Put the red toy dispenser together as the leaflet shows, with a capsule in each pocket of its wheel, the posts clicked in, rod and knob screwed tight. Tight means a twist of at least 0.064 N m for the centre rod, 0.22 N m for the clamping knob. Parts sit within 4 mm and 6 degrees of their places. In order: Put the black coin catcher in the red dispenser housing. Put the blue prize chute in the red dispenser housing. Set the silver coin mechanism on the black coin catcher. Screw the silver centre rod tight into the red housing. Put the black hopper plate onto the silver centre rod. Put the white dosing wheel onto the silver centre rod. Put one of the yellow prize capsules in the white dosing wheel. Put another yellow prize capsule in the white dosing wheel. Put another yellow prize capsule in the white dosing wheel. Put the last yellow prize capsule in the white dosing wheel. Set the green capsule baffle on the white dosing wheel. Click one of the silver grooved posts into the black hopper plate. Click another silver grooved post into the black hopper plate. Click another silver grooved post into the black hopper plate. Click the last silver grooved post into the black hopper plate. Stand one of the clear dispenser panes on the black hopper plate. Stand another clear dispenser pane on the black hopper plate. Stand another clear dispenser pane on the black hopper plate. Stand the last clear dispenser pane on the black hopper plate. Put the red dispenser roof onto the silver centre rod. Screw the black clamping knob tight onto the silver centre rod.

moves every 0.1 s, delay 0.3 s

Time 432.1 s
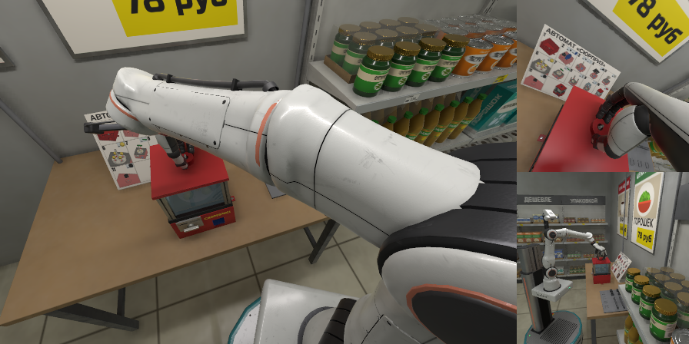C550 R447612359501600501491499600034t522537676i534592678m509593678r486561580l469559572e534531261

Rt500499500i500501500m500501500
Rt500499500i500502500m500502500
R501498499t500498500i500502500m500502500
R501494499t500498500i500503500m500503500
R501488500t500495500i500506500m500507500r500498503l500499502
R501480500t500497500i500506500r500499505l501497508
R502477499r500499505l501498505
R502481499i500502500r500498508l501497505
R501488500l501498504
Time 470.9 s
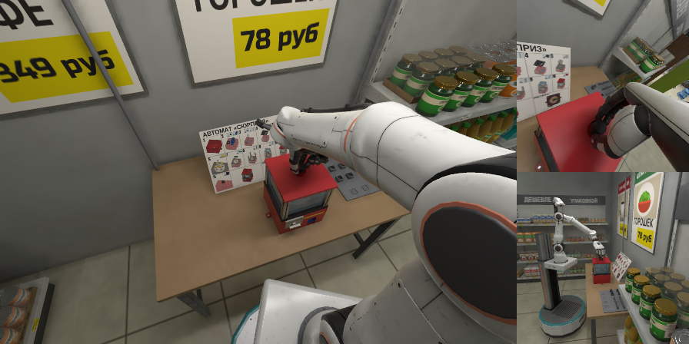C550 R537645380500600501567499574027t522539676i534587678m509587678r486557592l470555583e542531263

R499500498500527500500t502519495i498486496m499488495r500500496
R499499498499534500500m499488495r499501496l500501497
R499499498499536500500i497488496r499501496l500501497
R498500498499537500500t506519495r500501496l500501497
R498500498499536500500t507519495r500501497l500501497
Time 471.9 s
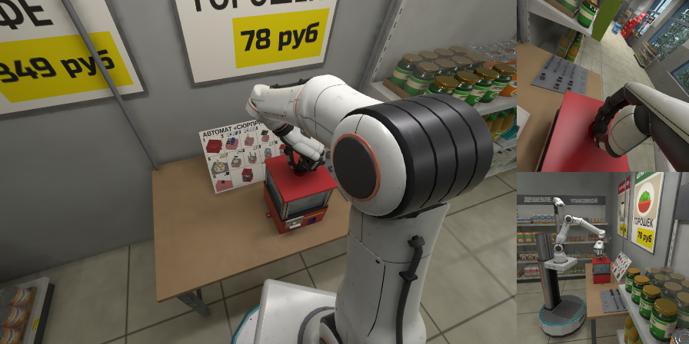C550 R537645380500600502598500481024t517542675i534585678m509588678r486559581l469559573e532539289

hold
hold
hold
hold
R498498499500507501500
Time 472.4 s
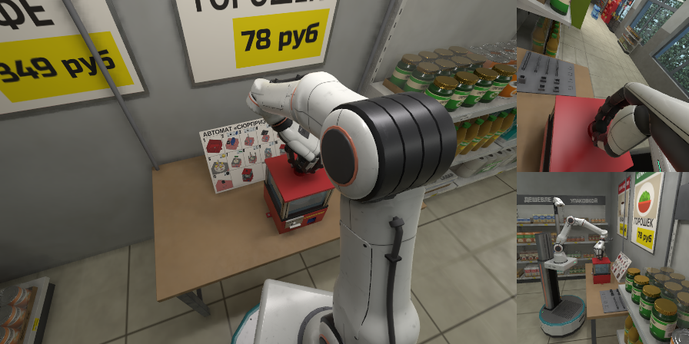C550 R538645380501600501596500472024t522541676i534585678m509587678r486561579l469559572e532540293

R496498499500513501500
R496498499499510501500
hold
hold
R497498498501504501500
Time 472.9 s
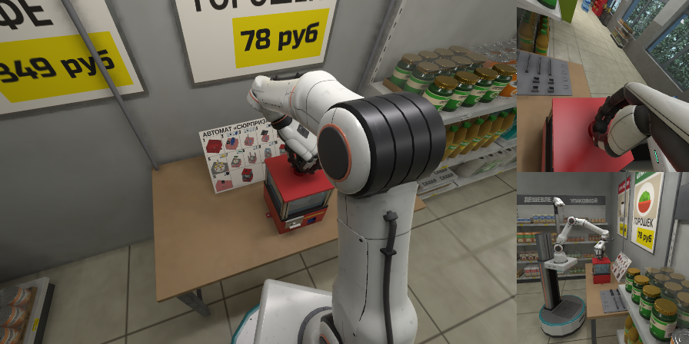C550 R537645380501600501592500461024t521542675i534585678m509588678r486561579l469559572e531542295

R497498498501508501500
R498498498500509501500
R498498498500509501500
R497498498
R497498498500503500500
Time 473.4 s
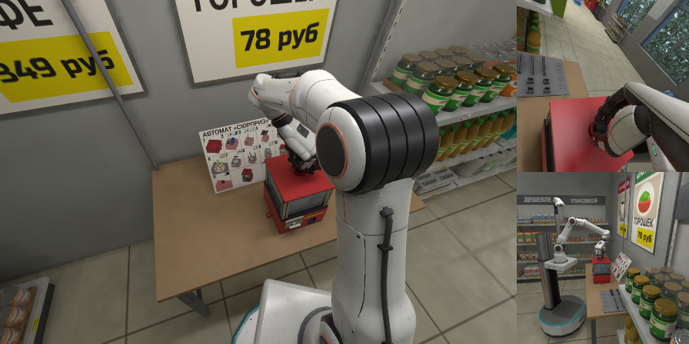C550 R538645380500600501589500454024t520542675i534585678m509589678r486561579l469559572e532543297

hold
R497498498500502501500
R500499499500500500500t509517495m499484493
hold
hold
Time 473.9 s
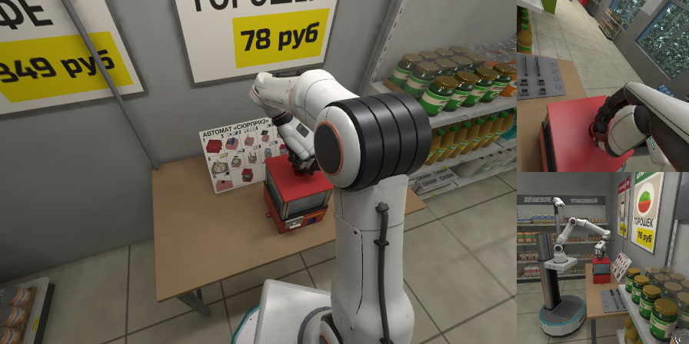C550 R538645380501600501587500450024t519542675i534584678m509589678r486561579l469559572e531544298

hold
R501499499500500500500
hold
R500499499
Rt509519495i498491497
R501499499500500500500
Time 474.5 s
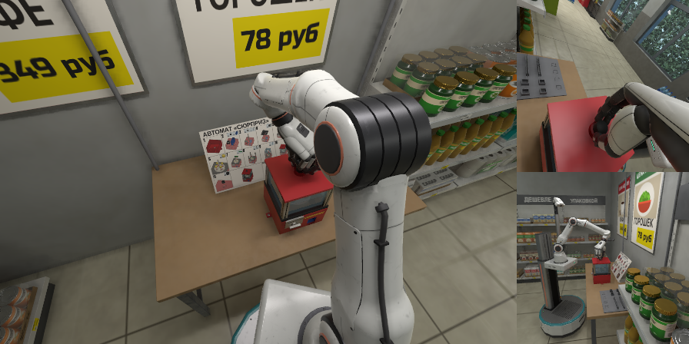C550 R538645380501600500588499452023t520541675i534583677m509588677r486561579l469559572e532544298

hold
hold
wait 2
R498498498501504501500t505511497i499495498m499492497l499500500
R496497498501506502500t500501500i500499500m500499500r501500500
Rt500499500i500501500m500501500
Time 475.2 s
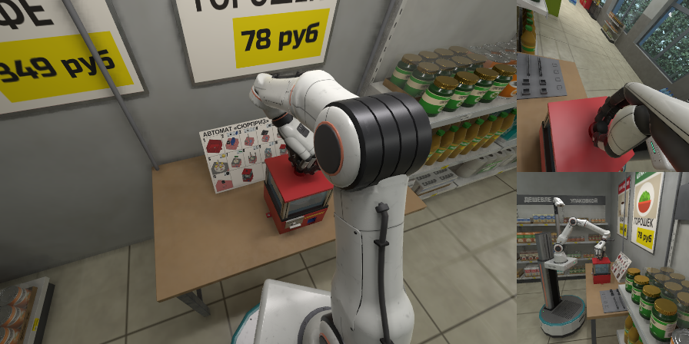C550 R538645380502600500588499453023t521541675i533583677m509587677r486561579l469559572e532544298

R497497497t500498500
R498494497t500497500i499501499m500500499r499500500l501500500
R499489497t500497500i499500499m500500499
R500480498t500495501i499507499m500505499r499498503l502498503
R503474498500499500500t500498501i499507499r500496504l502497504
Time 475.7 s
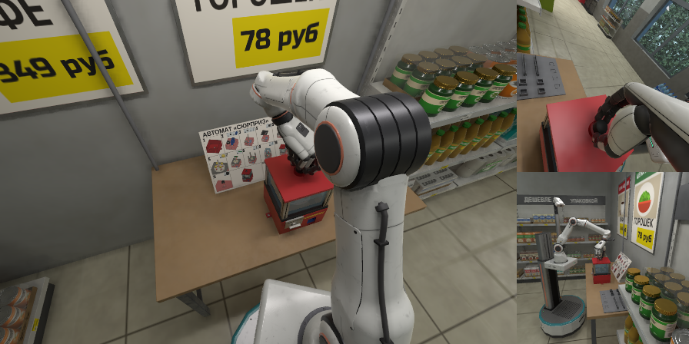C550 R537644380500600501586500449030t521539675i535588678m509592678r487561579l468559572e532544298

R511474496500494500500t500493501i500512500m500508500r500498508l501498507
R521477492500490500500t500489500i500513500m500511500r500499506
R531480489500486500500t500484500i500515500m500515500l500499503
R536483488500482500500t500487500i500512500m500513500r500500503l501500502
R538485488500481499500t500494500r500500503l501500502
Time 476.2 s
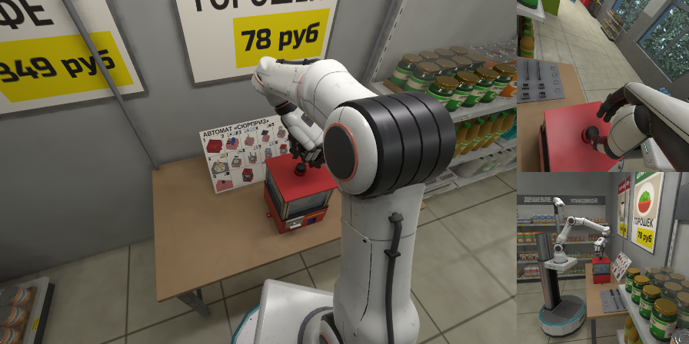C550 R542632379500600501590501456051t521530677i534602678m509602678r486558587l469556579e535539291

R539485487500481499500r500500503l501500502
R538485487500482499500r500500503l500500503
R535486488501483499500r500500503
R526489492501487499500l500500502
R516493494500493499500
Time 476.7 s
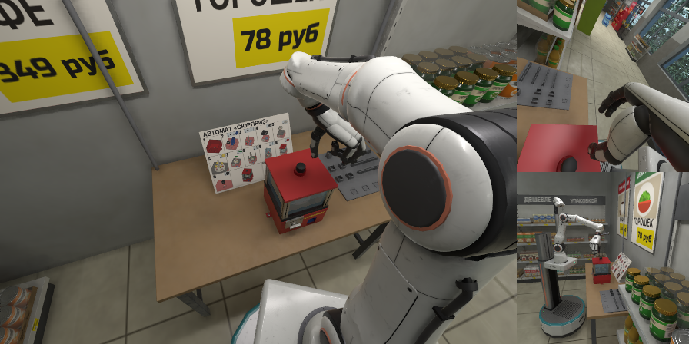C550 R562624373499600500600501490075t521518676i534614678m509615678r486558592l470556583e542532272

R508497497500497498500
hold
hold
R500499499500500500500
hold
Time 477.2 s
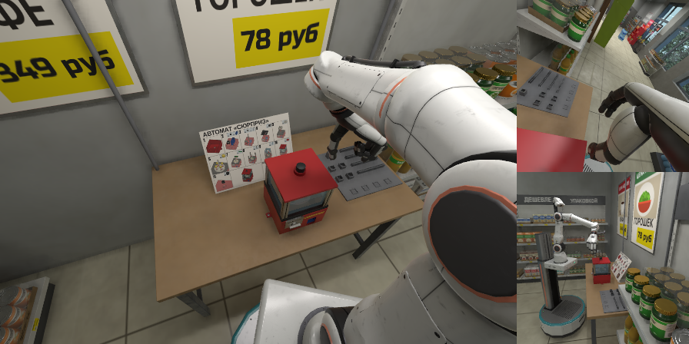C550 R570621370500600501600500504075t521518676i534614678m509615678r486558594l469556584e544531263

hold
hold
hold
hold
hold
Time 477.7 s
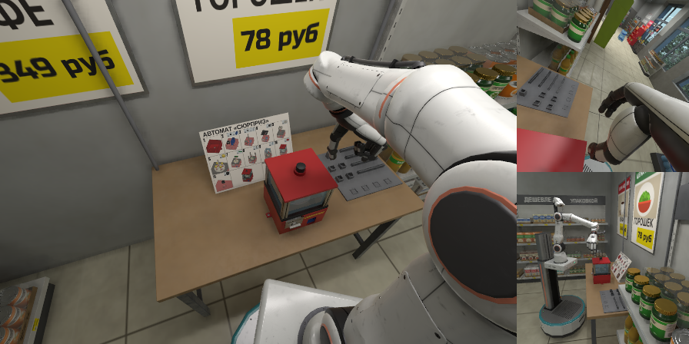C550 R570621370500600501600500504075t521518676i534614678m509615678r486558594l469556584e544531263

hold
hold
hold
hold
hold
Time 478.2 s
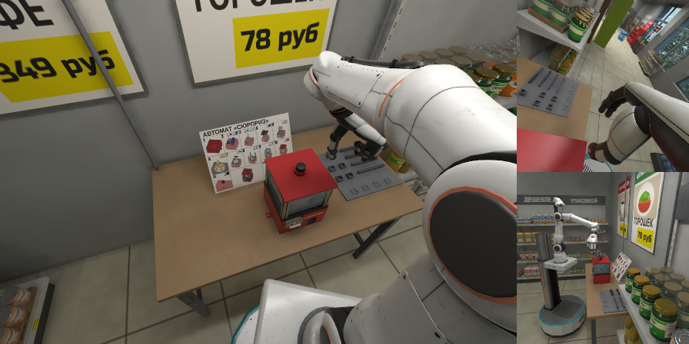C550 R570621370500600501600500504075t521518676i534614678m509615678r486558594l469556584e544531263

done
